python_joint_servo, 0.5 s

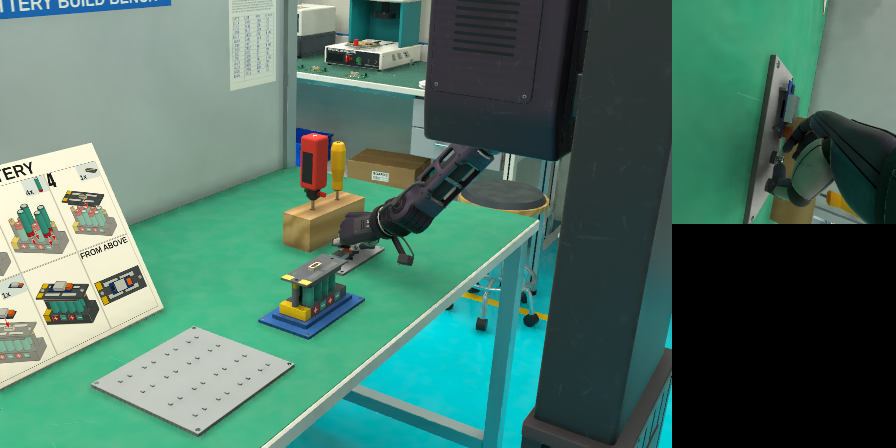R joints 29 50 -81 62 -51 -31 78, 485 -411 16, 42 -64 -64, 84 54 0, 8, tips 14 25 91, 15 54 92, 5 37 63, -8 34 55, -18 33 50. Torso joints 834. Base. Camera -261 820 605, 51 -79 -35, -83 -55 3
arm.servo_j([0.503, 0.869, -1.418, 1.076, -0.886, -0.544, 1.361])
arm.gripper.move(0.008)
arm.move_thumb(0.014, 0.025, 0.091)
arm.move_index(0.015, 0.054, 0.092)
arm.move_middle(0.005, 0.037, 0.063)
arm.move_ring(-0.008, 0.034, 0.055)
arm.move_little(-0.018, 0.033, 0.050)
torso.move(0.834)
base.move(0.000, 0.000, 0.000)

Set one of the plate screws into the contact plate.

arm.servo_j([0.502, 0.867, -1.417, 1.073, -0.889, -0.544, 1.363])
arm.gripper.move(0.000)
arm.move_thumb(0.014, 0.030, 0.091)
arm.move_index(0.015, 0.047, 0.092)
arm.move_middle(0.005, 0.036, 0.063)
arm.move_ring(-0.008, 0.034, 0.056)
